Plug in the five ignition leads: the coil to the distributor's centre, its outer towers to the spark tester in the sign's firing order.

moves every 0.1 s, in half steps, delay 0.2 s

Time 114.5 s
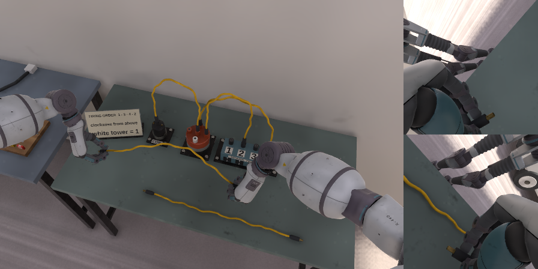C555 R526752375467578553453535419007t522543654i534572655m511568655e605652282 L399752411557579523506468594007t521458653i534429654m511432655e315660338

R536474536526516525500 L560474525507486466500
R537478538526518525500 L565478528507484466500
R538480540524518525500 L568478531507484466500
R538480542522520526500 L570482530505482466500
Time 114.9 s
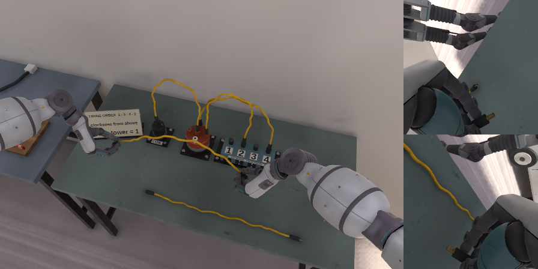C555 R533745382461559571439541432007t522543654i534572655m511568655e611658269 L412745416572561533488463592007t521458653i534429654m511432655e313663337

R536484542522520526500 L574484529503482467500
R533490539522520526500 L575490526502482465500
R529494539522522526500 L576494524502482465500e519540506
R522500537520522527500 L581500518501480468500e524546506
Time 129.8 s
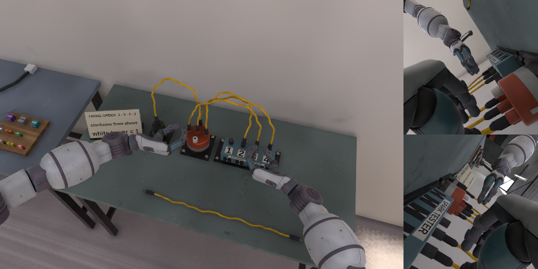C555 R552752409496500600400500496017t521539653i534577655m509577654e599710251 L471747430567500574426500567018t521461653i533423655m509423654e337710335

R506482445487478475500t500499500 L481494454504520528500
R510476445486478473500 L480492456504522530500
R512476445484476474500 L481492458503524531500
R515476446482476474500 L481490460501522532500
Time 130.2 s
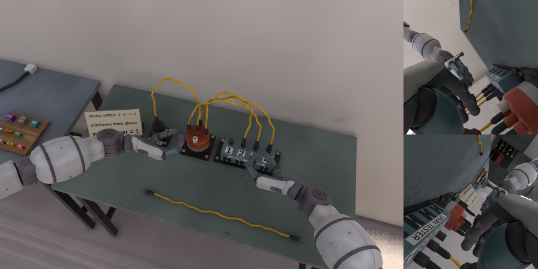C555 R552749399484507598402514483020t521538653i534578655m509579654e607696247 L468746422575508566435486575020t521462653i534422655m509422654e330696339

R517478445482476473500 L481490460501522533500
R517484445480478473500 L481492460501522533500
R517490445478478474500 L481494460499520534500
R515492448479478476500 L482496462498520535500
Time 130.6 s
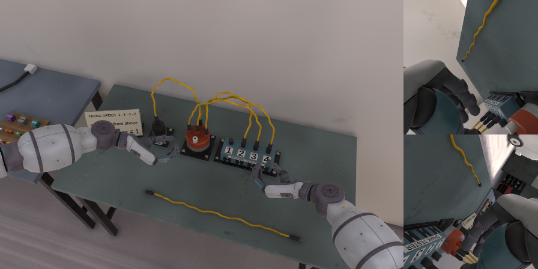C555 R554745387471522593411530465020t521538653i534578655m509579654e614678245 L465744412581523554453471583020t521462653i534421655m509422654e326679343

R518494449478480474500 L485494463495520534500
R518500449476480475500 L485498463495518534500e520434527
R519504451474480475500 L485504463496518536500
R519510451474482475500 L485510465494516536500
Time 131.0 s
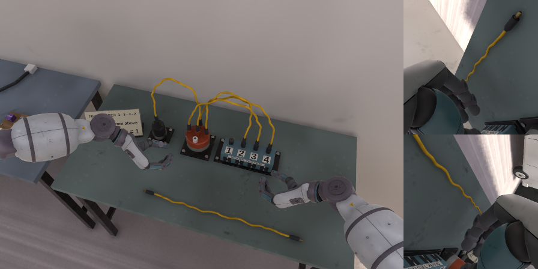C555 R556744375464542583424539448020t521538653i534578655m509579654e617666243 L461744403580542542473462589020t521462653i534421655m509422654e326665347

R517518452474484475500 L488520466492516537500
R517524453472484476500e499476522 L489524468492514537500
R519526457472484476500 L489528470492514537500
R517532460470486477500 L492534471491512535500
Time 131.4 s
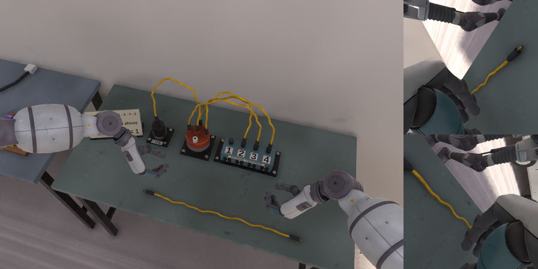C555 R560748362463564567441540430020t521538653i534578655m509579654e618659245 L457748393570565530496462592020t521462653i534421655m509422654e334652354

R516536460470488477500 L492536473491512535500
R515538465470488477500 L492538473490512538500
R516538467470490475500 L493538475490510538500
R515538469468490475500 L494540479489508536500e581488537
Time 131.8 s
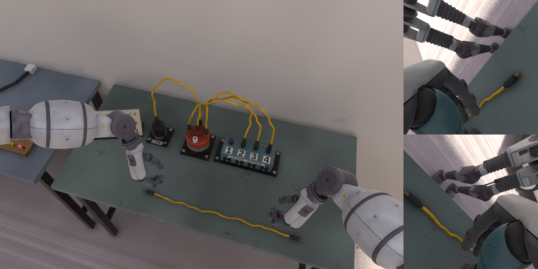C555 R564754353469580551452533419020t521538653i534578655m509579654e617657250 L455755387556580521511467594020t521462653i534421655m509422654e342649359

R513538470469492477500 L495540480489506536500
R512536474469494477500 L498536484489506536500
R512534479469494477500e475502566 L501532485489504536500
R509528484470496477500 L500526487489504536500
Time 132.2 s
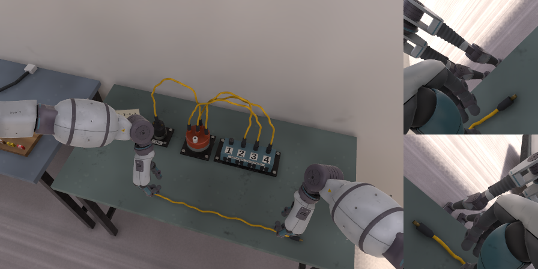C555 R567763346480593530463521410020t521538653i534578655m509579654e614658260 L452764382534593512525479595020t521462653i534421655m509422654e358647366

R507520489473498478500 L501522491491502533500e572522517
R506514492477498483500 L502516493492502526500e550536510
R502510495481498488500 L501512496494500519500e536530506
R501504497488500491500 L501504497496500512500
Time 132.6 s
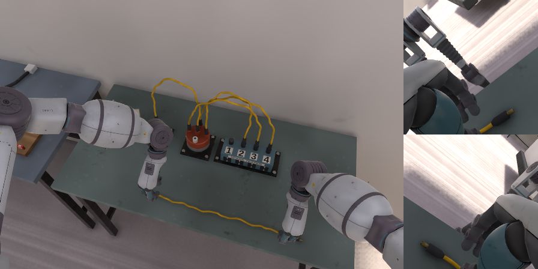C555 R570770341494599509468507406020t521538653i534578655m509579654e609658273 L451770379510599503531494595020t521462653i534421655m509422654e375650371

hold
R500500500500500500500
L500500500
hold
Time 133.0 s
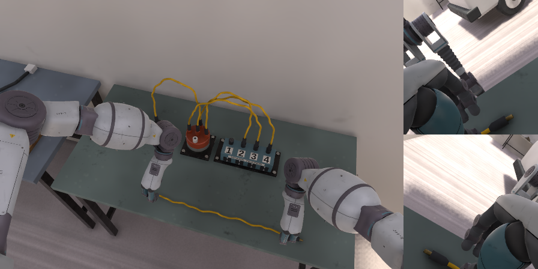C555 R570771340500600500468500405020t521538653i534578655m509579654e606659279 L451772378500600500532500595020t521462653i534421655m509422654e380653372

hold
R501500502 L501500502
R501500502 L501500504
hold
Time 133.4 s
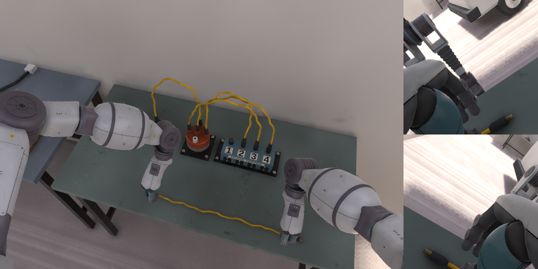C555 R570771340500600500468500405020t521538653i534578655m509579654e606659279 L451772378500600500531500595020t521462653i534421655m509422654e380653372

hold
hold
R522518496 L480518505500498500500
R542536492 L465534510
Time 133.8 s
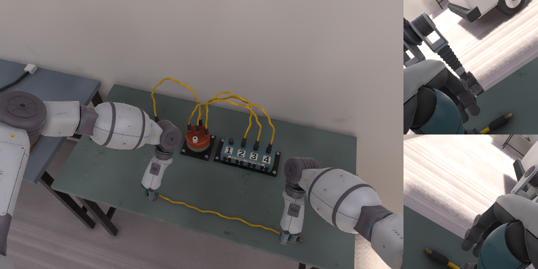C555 R570771340500600500468500405020t521538653i534578655m509579654e606659279 L451772378500600500531500595020t521462653i534421655m509422654e380653372

R539546490 L467544508500498500500
R522540496 L483538506
R508534499 L492532503
R502526499 L498528501
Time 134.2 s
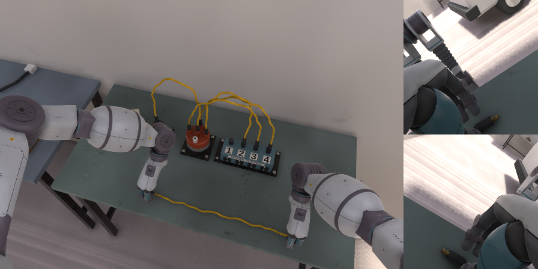C555 R577778338500600500468500405020t521538653i534578655m509579654e606662278 L445779380500600500530500595020t521462653i534421655m509422654e378657371

R500514500 L499516498
hold
Ri500500499
Lt500501500
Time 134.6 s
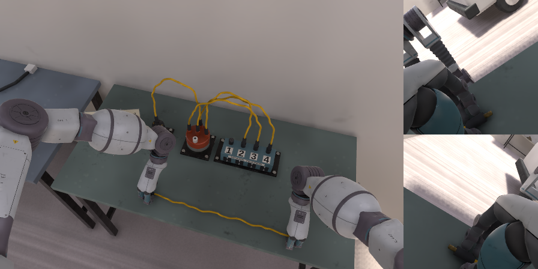C555 R578782339500600500468500405020t521538653i534578655m509579654e605665279 L445783380500600501530499595020t521462653i534422655m509422654e378660371

hold
R500504500500500500500 Lt500501501i499500500
R502502499
R504498499 L501504502
